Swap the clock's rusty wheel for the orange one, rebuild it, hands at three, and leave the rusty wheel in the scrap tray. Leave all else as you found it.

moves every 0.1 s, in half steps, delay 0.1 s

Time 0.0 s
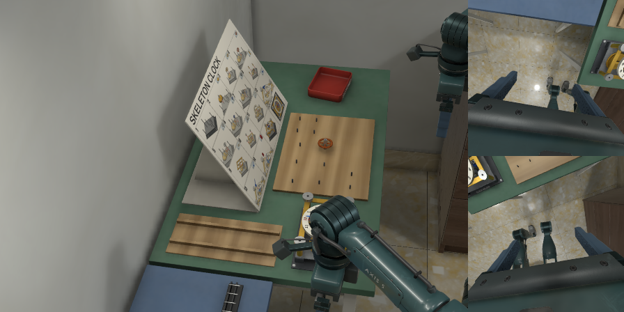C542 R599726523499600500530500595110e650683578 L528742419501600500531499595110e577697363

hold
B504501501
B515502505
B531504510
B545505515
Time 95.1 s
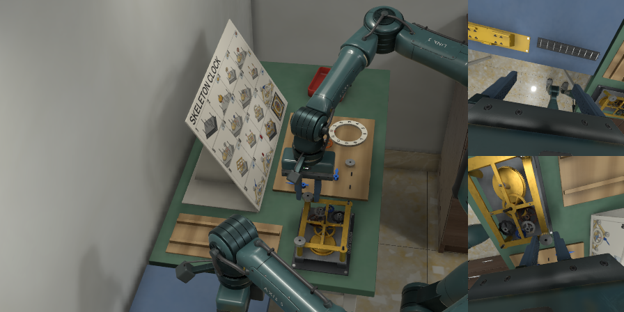C542 R524766505500600500403500523029e569693563 L489742411501600501521499598110e543697360

R500500500500500500500
hold
R500500500500494500471
R500500500500468500500
R500500500500438500500
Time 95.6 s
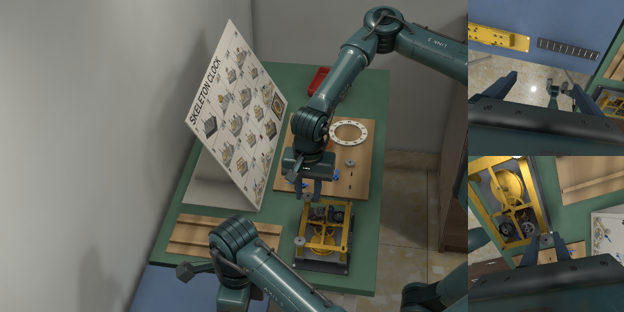C542 R524766505500600500403500522028e569693563 L489742411501600501521499598110e543697360

R500500500500408500500
R500500500498388499500
R500500500498380499500e500502500
R500500500500378500500
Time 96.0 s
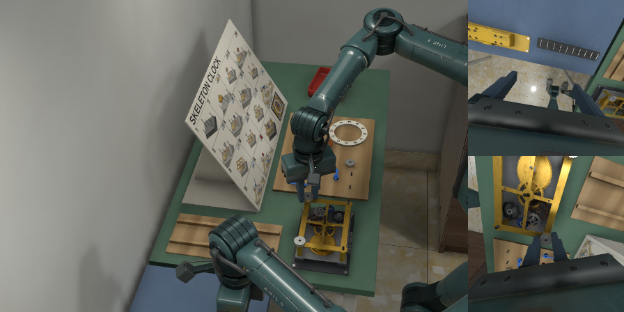C542 R524766505500600500412500452022e569695563 L489742411501600501521499598110e543697360

R500500500500378500500
R500500500500378500500
R500500500500378500500
R500500500500378500500
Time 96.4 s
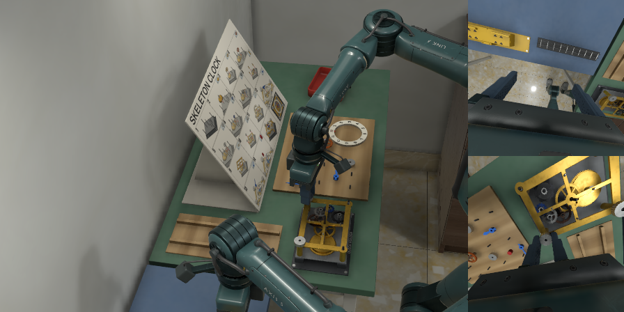C542 R524766505500600500472500404022e569696564 L489742411501600501521499598110e543697360

R500500500498378499500e500500500
R500500500498378499500
R500500500500376500500
R500500500500376500500
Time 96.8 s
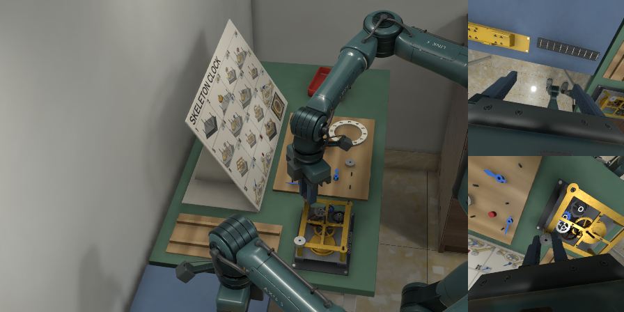C542 R524766505500600500566500425022e569697564 L489742411501600501521499598110e543697360

R500500500498378499500
R500500500498378499500
R500500500501378498500e500500500
R500500500501378498500
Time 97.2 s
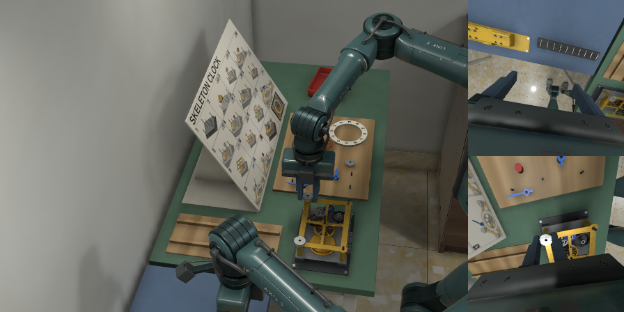C542 R524766505500600500600500505022e569698564 L489742411501600501521499598110e543697360

R500500500501376498500
R500500500498376499500
R500500500499378497500e500500500
R500500500501378498500
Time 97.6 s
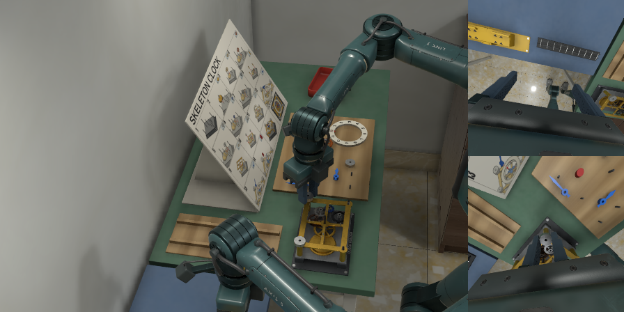C542 R524766505500600500558500581022e569699564 L489742411501600501521499598110e543697360

R500500500500378500500
R500500500500378500500
R500500500500378500500
R500500500500386500500e500498500
